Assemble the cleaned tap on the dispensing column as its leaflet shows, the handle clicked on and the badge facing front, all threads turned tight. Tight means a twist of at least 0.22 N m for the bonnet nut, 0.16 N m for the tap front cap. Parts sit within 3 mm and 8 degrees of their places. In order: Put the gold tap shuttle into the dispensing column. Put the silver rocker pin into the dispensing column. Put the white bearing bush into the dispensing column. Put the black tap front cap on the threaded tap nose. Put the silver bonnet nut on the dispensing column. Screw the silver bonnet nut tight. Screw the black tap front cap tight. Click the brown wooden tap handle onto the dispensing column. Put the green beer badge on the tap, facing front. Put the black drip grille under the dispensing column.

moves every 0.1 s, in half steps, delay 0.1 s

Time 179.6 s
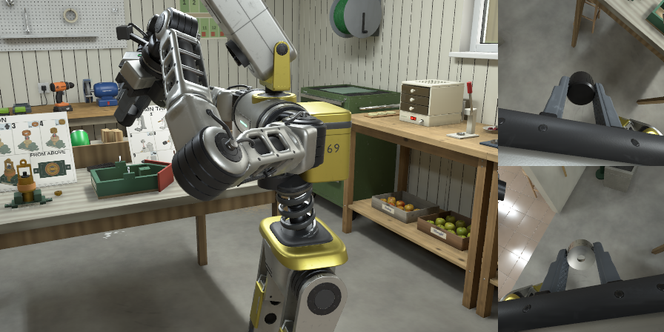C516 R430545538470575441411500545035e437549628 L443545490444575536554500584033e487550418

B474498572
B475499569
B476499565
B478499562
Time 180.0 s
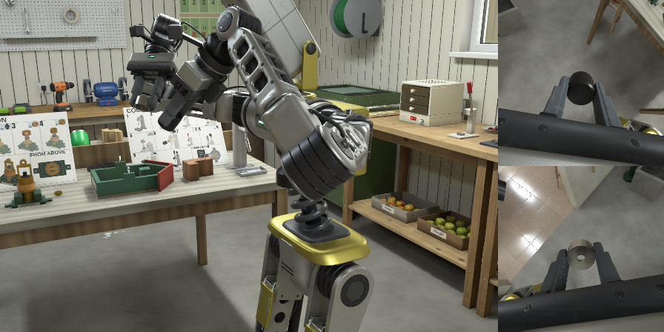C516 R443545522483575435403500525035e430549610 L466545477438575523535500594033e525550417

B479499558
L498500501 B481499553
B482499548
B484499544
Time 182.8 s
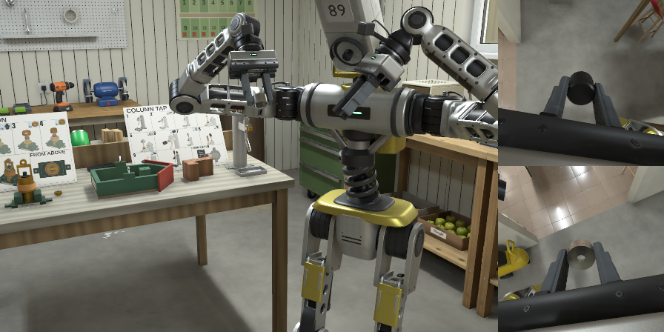C516 R509545530516575435403500476035e455549599 L551545501434575491486500599033e632550475

B439498527
B436498529
B434498530
B433498530
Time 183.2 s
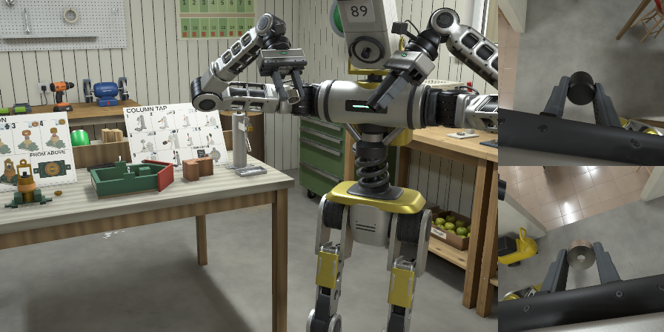C516 R529545547522574437405500468035e469549610 L573545522435575485478500598033e656550502

B431498531
B429498532
B428498532
B427498533
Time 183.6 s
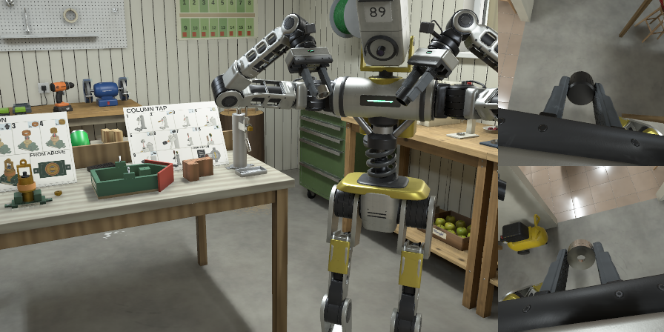C516 R550545568527575439409500459035e484549625 L596545548437575479469500595033e680550536

L500500500 B426498533
B426498533
B425498534
B425497534
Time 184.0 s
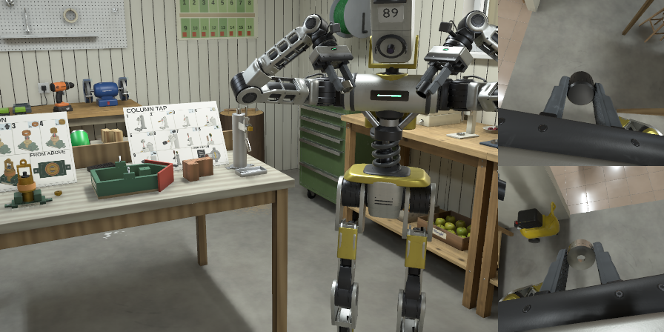C516 R570545593533575442413500450035e498549643 L618545577439575473459500591033e703550574

B425497534
B425498533
B426498533
B427498533
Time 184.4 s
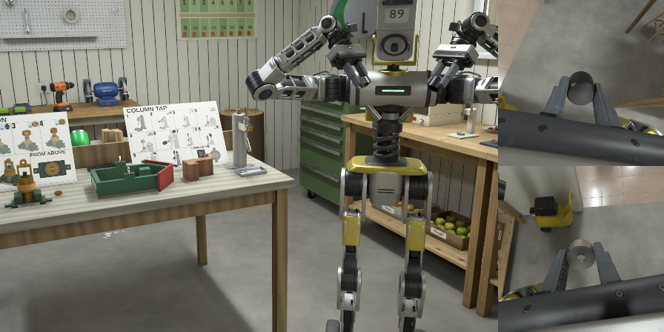C516 R587545620539574446419500441035e510549662 L636545609442575467450500587033e721550614

B428498533
B429498532
B430498531
B432498531
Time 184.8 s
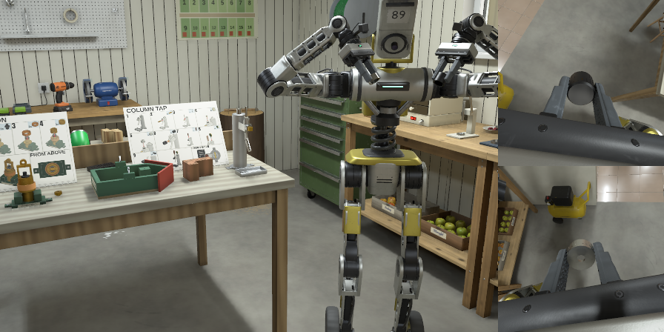C516 R601545647544575450425500433035e521549682 L651545641446575461442500581033e735550655

B434498530
B436498529
B438499527
B441499526
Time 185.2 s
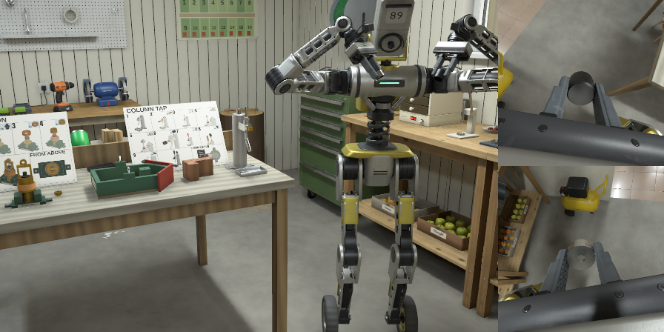C516 R611545673549574454432500427035e528549701 L661545672450575456434500575033e744550694

B444499525
B447498525
B449499523
B452499521
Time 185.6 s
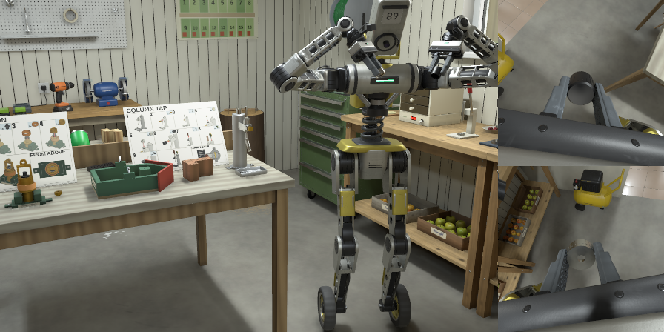C516 R618545696552574458438500422035e533549717 L668545698453575453429500570033e749550728

B456499520
B460499518
B463500516
L499500498 B467500515
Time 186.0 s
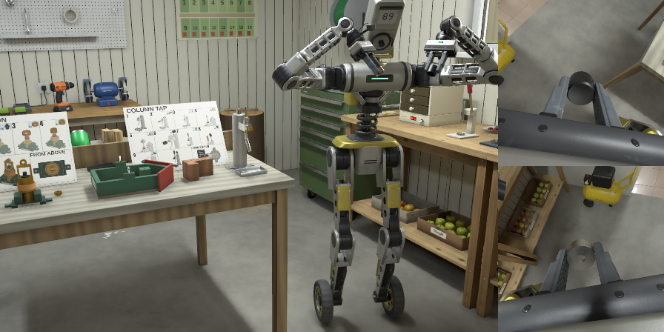C516 R622545713554574461442500418035e536549731 L671545719456575450425500566033e751550754

B470500514
B474500512
B478500509
B483499508
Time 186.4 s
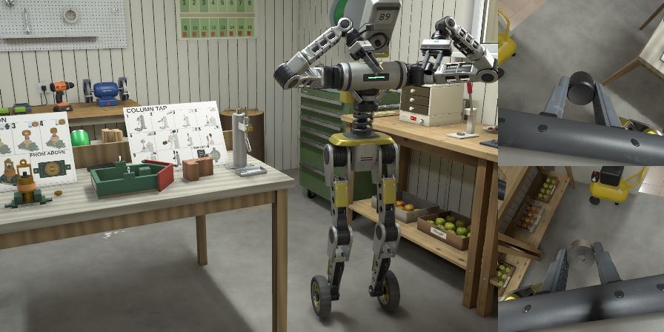C516 R624545726556574464445500416035e538549740 L673545733458575448422500563033e751550772

B487499506
B491500504
B495501502
hold
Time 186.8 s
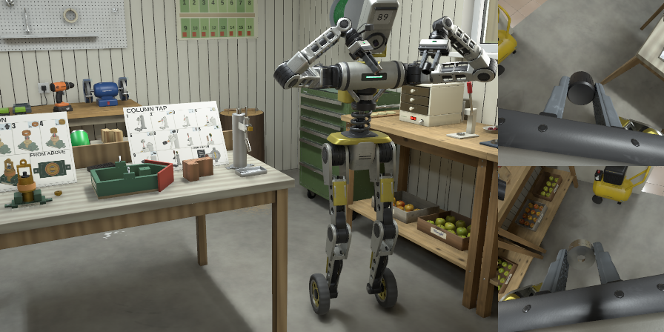C516 R624545730557574464447500415035e538549744 L674545739459575448421500562033e751550780

hold
hold
hold
hold
hold
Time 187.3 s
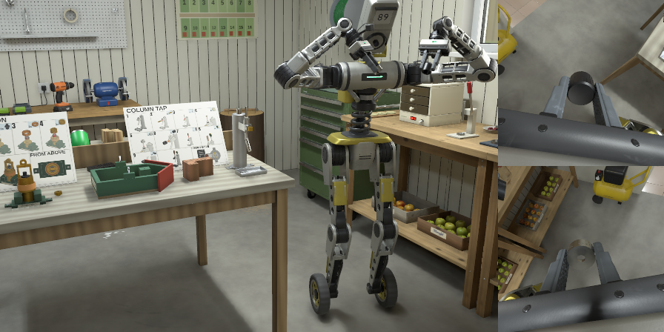C516 R625545730557574465447500415035e538549744 L674545739459575448421500562033e751550781

hold
B501500499
B502500493
B505500485
B507500477
B510500470
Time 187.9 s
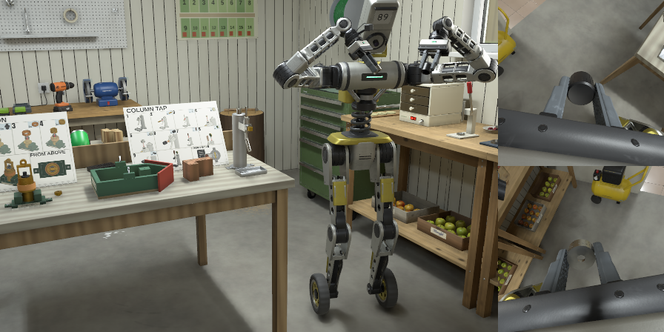C516 R623545730556574463445500416035e537549745 L672545737458575448423500563033e750550777

B513499462
R498500501 L497500499 B515499455
B517499448
B519499442
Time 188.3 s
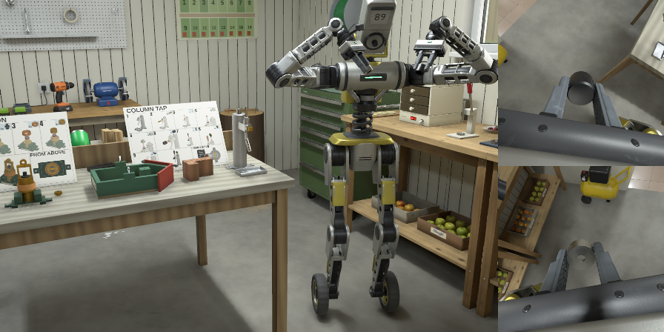C516 R613545726551574457436500423035e529549751 L663545728452575454430500572033e744550759

B521499437
B522499432
R497500499 B524499427
B525498424
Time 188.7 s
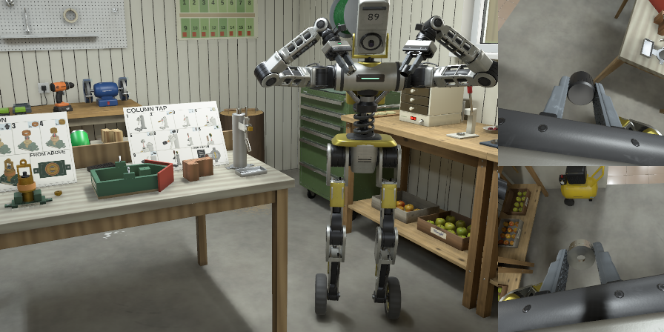C516 R595545723542574448423500437035e517550764 L644545715444575463445500584033e730550730

B526498421
B526498419
B527498418
B527498418
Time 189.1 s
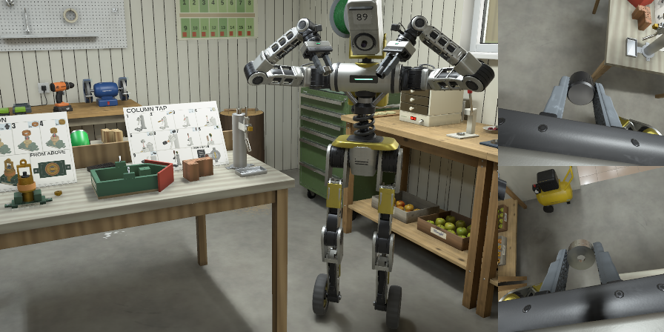C516 R571545724529574440410500457035e506550782 L617545705437575478467500594033e705550699

B527498419
B526498420
B526498422
B525498425
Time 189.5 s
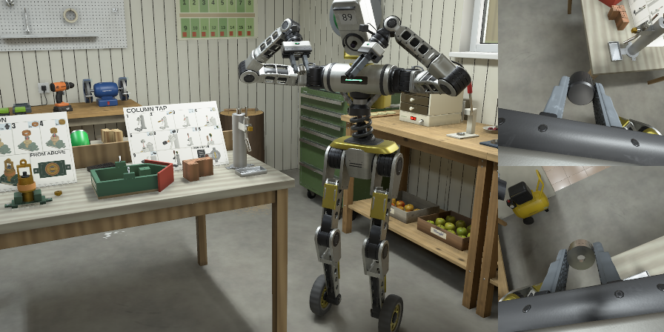C516 R548545731513574435402500481035e499550804 L588545701434575494491500600033e672550673

B523498428
B522499432
B520499438
B518499444
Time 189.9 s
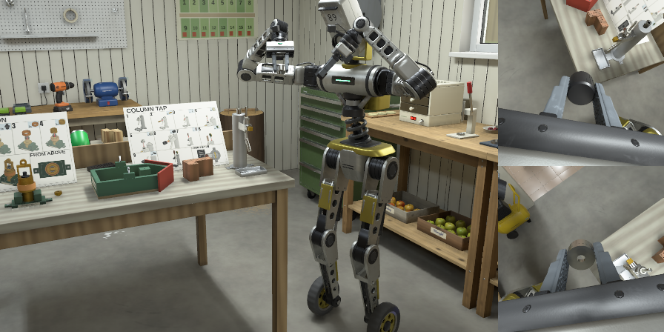C516 R530545742498574433400500503035e498550823 L562545703434575509513500599033e637550658

R502500499 B517499450
B515500456
B512500463
B509500471
